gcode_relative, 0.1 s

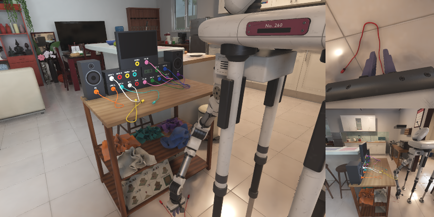R 409 177 134, 4 -1 -100, 0 100 -1, 18. Base. Camera -242 671 1209, 77 -51 -39, -57 -82 -5

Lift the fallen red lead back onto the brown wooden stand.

G91 G1 X0.0 Y0.0 Z-9.1
